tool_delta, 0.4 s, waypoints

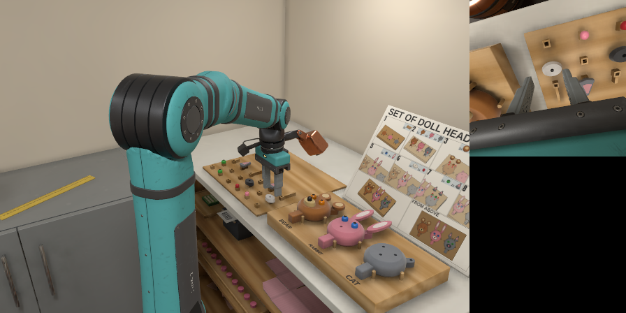R 88 604 1105, 1 100 0, -48 1 88, 48. Base. Camera 666, -1 41 91, 100 3 0

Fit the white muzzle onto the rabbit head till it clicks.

R503508511499500500500 B500500500
